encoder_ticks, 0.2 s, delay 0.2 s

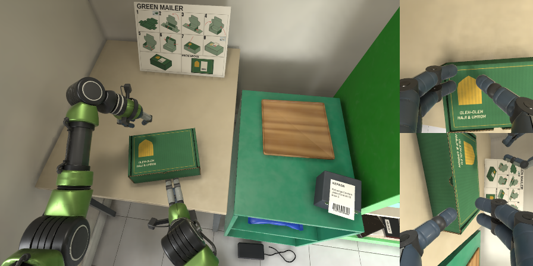R joints -32 -18 125 -9 -82 26, 477 -60 141, 91 12 -40, 41 -1 91, 23, tips 0 -21 146, 12 19 146, -12 20 147. L joints -10 38 71 39 -93 93, 713 40 179, 24 -2 -97, -17 -98 -2, 23, tips 0 21 145, 12 -20 146, -12 -20 146. Torso joints 596. Base. Camera 251 -136 859, 49 -4 -87, -14 -99 -4
1685,1843,3473,1949,1113,2344,23,0,-21,146,12,19,146,-12,20,147,1933,2479,2851,2491,985,3101,23,0,21,145,12,-20,146,-12,-20,146,596,0,0,2048

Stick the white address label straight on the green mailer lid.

1695,1846,3467,1955,1117,2336,24,0,-21,146,12,20,146,-12,20,147,1931,2487,2832,2489,993,3098,24,0,21,145,12,-19,147,-12,-20,147,596,-57,74,1990
